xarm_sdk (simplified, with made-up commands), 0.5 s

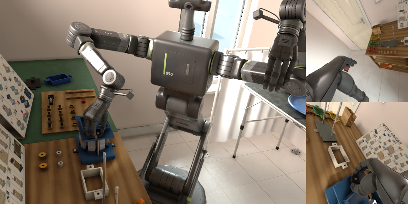R 514 -164 133, 0 0 -100, 98 -20 0, 26, tips 15 26 125, 24 67 126, 6 67 125, -10 40 66, -22 40 60. L 420 397 477, 0 0 -100, -100 0 0, 96, tips 15 12 123, 21 -106 124, 4 -106 125, -13 -107 122, -28 -104 102. Base. Camera 1345 381 816, -82 -32 -47, -40 91 8
right.set_servo_cartesian([514.3, -163.9, 133.2, -179.9, 0.0, 78.2])
right.set_gripper_position(234)
right.move_thumb(15.0, 25.9, 124.7)
right.move_index(23.9, 67.2, 125.5)
right.move_middle(6.1, 67.5, 125.4)
right.move_ring(-9.6, 40.1, 66.2)
right.move_little(-21.7, 39.5, 60.0)
left.set_servo_cartesian([420.4, 396.8, 476.9, 179.9, 0.0, -90.0])
left.set_gripper_position(850)
left.move_thumb(15.0, 12.0, 123.1)
left.move_index(21.1, -105.7, 124.2)
left.move_middle(4.0, -106.2, 125.3)
left.move_ring(-12.5, -106.9, 121.5)
left.move_little(-28.1, -104.4, 102.2)
base.move(0.0, 0.0, 0.0)

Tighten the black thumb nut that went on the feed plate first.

right.set_servo_cartesian([514.5, -164.1, 133.2, -179.9, 0.0, 78.1])
right.set_gripper_position(58)
right.move_thumb(16.9, 49.3, 116.7)
right.move_index(22.1, 52.0, 122.0)
right.move_middle(6.1, 54.8, 120.9)
right.move_ring(-9.6, 40.1, 63.2)
right.move_little(-20.7, 39.5, 58.0)
left.set_servo_cartesian([420.5, 396.8, 476.9, 179.9, 0.0, -90.0])
base.move(-0.1, -0.1, 0.0)
